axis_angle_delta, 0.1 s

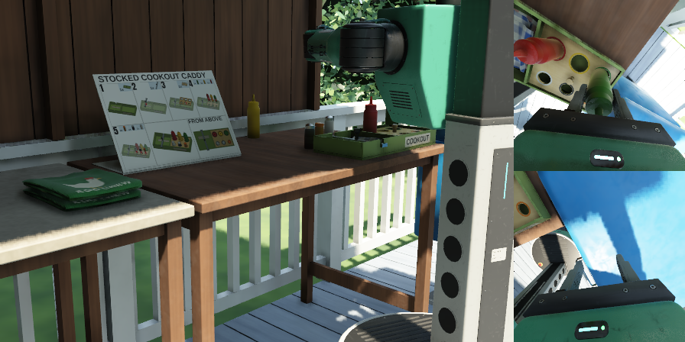R 365 -492 1029, 0 -1 -100, 18 -98 1, 63. L 556 -205 963, 0 0 -100, 67 -74 -1, 47. Base. Camera -1181 1057 1142, 90 -38 -21, -39 -92 0

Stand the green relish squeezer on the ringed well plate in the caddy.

right position: 0.0 0.0 0.0; rotation: -0.43 0.25 -0.87 0.1
left position: 0.1 -0.3 -0.4; gripper: 4.1
base: 0.0 0.0 0.0
